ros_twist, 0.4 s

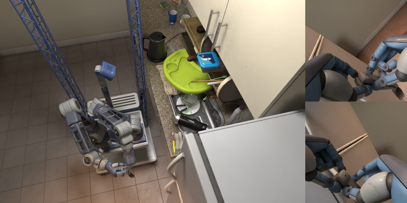R 583 58 1069, -3 100 -9, 99 4 14, 3, tips 13 28 104, 13 51 106, 5 37 56, -9 36 89. L 579 77 1087, 14 0 -99, -99 -9 -14, 6, tips 17 -26 104, 14 -52 105, 6 -38 53, -8 -36 47. Camera 938 139 2238, -53 11 -84, 22 98 -1

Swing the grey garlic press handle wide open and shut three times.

right_twist: {linear: {x: 0.000, y: -0.002, z: 0.002}, angular: {x: 0.00, y: 0.00, z: 0.00}}
right_gripper: {position: 0.000}
right_thumb: {thumb_x: 0.000, thumb_y: 0.000, thumb_z: 0.000}
right_index: {index_x: 0.000, index_y: 0.000, index_z: 0.000}
right_middle: {middle_x: 0.000, middle_y: 0.000, middle_z: 0.000}
right_ring: {ring_x: -0.003, ring_y: -0.008, ring_z: -0.001}
left_twist: {linear: {x: 0.000, y: 0.003, z: 0.000}, angular: {x: 0.00, y: 0.00, z: 0.00}}
left_gripper: {position: 0.000}
left_thumb: {thumb_x: -0.005, thumb_y: -0.001, thumb_z: 0.000}
left_index: {index_x: 0.000, index_y: 0.000, index_z: 0.000}
left_middle: {middle_x: 0.000, middle_y: 0.000, middle_z: 0.000}
left_ring: {ring_x: 0.000, ring_y: 0.000, ring_z: 0.000}
